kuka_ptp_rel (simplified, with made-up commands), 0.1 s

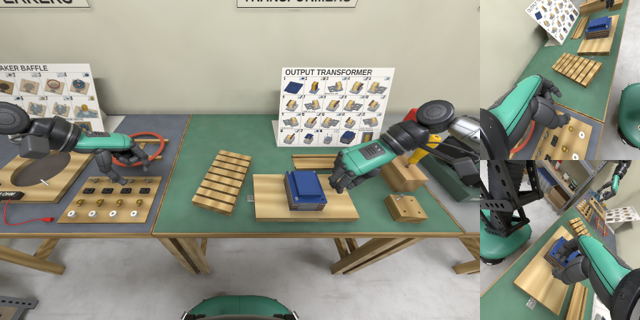R joints 54 77 -55 106 117 -76 -79, 391 -280 122, 3 1 -100, -17 99 1, 18, tips 15 30 125, 23 64 125, 6 63 126, -9 40 66, -22 39 59. L joints 9 57 8 121 85 -83 -14, 401 264 166, -12 -12 -99, -71 70 1, 26, tips 15 -18 125, 15 -75 126, 6 -43 74, -10 -40 66, -22 -39 60. Torso joints 281. Base. Head 0 42. Camera 120 0 516, 68 0 -73, 0 -100 0

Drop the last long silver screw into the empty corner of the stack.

R: PTP_REL {A1 -0.86, A2 1.19, A3 0.26, A4 -2.88, A5 1.08, A6 -0.84, A7 -2.83}
R: GRIP(18.5)
L: GRIP(25.8)
